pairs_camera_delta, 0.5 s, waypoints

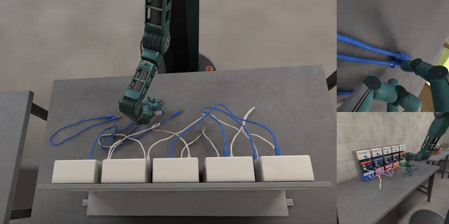R -49 -15 1096, 53 -20 83, 46 -75 -48, 34, tips 0 29 106, 20 12 153, -20 11 153. Base. Camera 1799, -11 -32 -94

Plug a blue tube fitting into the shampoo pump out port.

position x=-7 y=-4 z=+14 rotation rx=-0.2 ry=-0.1 rz=+0.1 grip=+1 thumb thumb_x=+0 thumb_y=+0 thumb_z=+1 index index_x=+1 index_y=+1 index_z=+0 middle middle_x=+0 middle_y=+0 middle_z=+0 | base forward=+0 left=+0 turn_left=+0.0
